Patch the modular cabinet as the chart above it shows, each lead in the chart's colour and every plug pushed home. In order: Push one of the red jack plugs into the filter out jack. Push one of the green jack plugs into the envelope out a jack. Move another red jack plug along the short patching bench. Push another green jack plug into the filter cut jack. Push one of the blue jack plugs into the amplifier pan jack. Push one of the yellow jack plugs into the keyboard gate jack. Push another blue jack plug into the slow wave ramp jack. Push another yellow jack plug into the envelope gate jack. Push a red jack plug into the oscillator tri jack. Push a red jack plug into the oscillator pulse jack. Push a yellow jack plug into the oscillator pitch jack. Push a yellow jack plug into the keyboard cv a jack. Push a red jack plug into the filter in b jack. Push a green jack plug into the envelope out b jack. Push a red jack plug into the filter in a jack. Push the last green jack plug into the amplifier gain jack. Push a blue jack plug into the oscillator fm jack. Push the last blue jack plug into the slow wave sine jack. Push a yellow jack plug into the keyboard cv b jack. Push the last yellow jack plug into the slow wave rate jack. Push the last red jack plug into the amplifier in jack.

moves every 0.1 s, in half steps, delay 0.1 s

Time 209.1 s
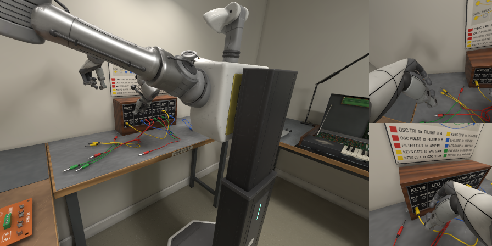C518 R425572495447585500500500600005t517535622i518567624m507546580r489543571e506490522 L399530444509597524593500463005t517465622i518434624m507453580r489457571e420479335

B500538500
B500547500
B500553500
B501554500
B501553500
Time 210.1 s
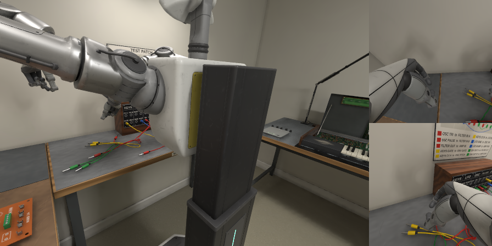C518 R391573466448585500500500600005t517535622i518567624m507546580r489543571e473490494 L365530415510596525593500463005t517465622i518434624m507453580r489457571e387479307

hold
hold
hold
hold
hold
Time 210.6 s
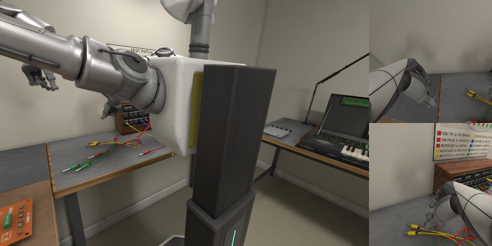C518 R392572467447585500500500600005t517535622i518567624m507546580r489543571e472490493 L365530416509597524593500463005t517465622i518434624m507453580r489457571e386479306

hold
hold
R504514501
R500532500 L503498500
R496554499
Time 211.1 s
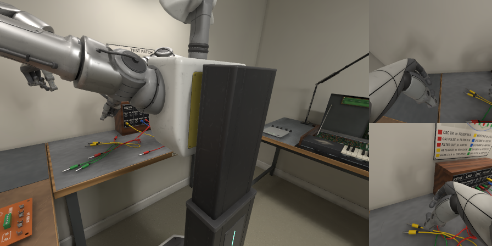C518 R391575466448585500500500600005t517535622i518567624m507546580r489543571e471491493 L365530415509597524593500463005t517465622i518434624m507453580r489457571e386479306

R492570501
R492582501
R493580502
R496564502
R500546500
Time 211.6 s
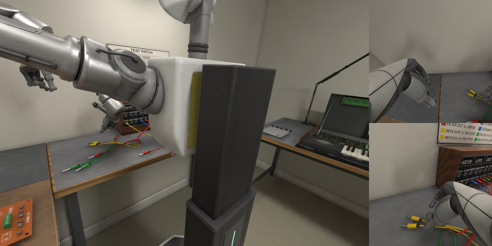C518 R388594467448585500500500600005t517535622i518567624m507546580r489543571e467504490 L365530415510597524593500463005t517465622i518434624m507453580r489457571e386479306

R502526501
R503514500
hold
hold
hold
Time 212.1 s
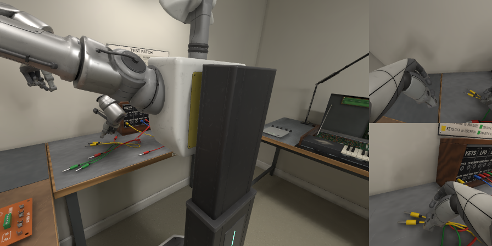C518 R388599467448585500500500600005t517535622i518567624m507546580r489543571e466509489 L365530415510597524593500463005t517465622i518434624m507453580r489457571e386479306

hold
hold
R501498498
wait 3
R490500502497498500500
R476506506492496501500
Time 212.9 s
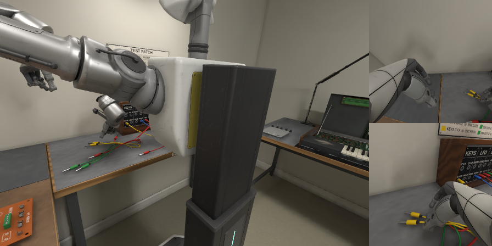C518 R388600466448585500500500600005t517535622i518567624m507546580r489543571e466509489 L365530415510597524593500463005t517465622i518434624m507453580r489457571e386479306

R462518510486494501500
R455528511480492501500
R462540510480492501500
R476542506486494501500
R490534502493498502500
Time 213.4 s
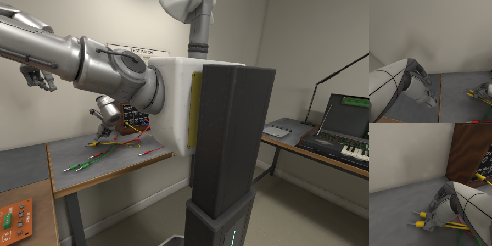C518 R378607468448584485494514599005t517535622i518567624m507546580r489543571e467516490 L365530415510597524593500463005t517465622i518434624m507453580r489457571e386479306

R497520500
R500510500
hold
R504502501
R505500504500504500500
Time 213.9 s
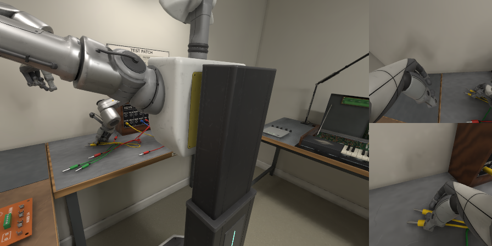C518 R376611468448584483494516599005t517535622i518567624m507546580r489543571e467521490 L365530415510597524593500463005t517465622i518434624m507453580r489457571e386480306

R503500508500508500500
R501500511500510500500
R501502514502512501500
R501502517504516501500
R502502515511514499500
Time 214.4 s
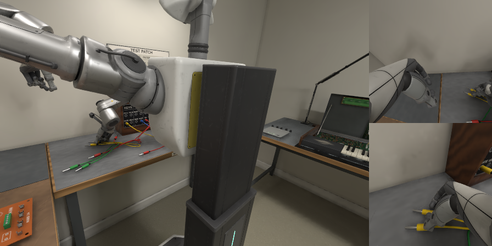C518 R376612471446583488502515599006t517535622i518567624m507546580r489543571e467522489 L365530415510597524593500463005t517465622i518434624m507453580r489457571e386479306

R502502513517512499500t500501501
R501502511520510499500
R501504511520510499500t500503501
R501506508514508499500t501503500
R502506507506506500500
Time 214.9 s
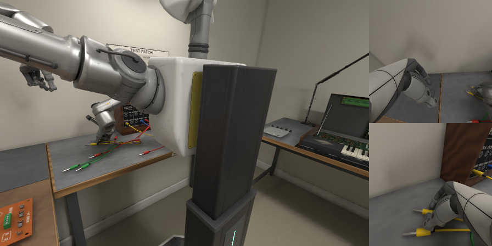C518 R376612475447584505512502599004t517536623i518567624m507546580r489543571e463523482 L365530415509597524593500463005t517465622i518434624m507453580r489457571e386479306

hold
hold
hold
hold
Rt500499499
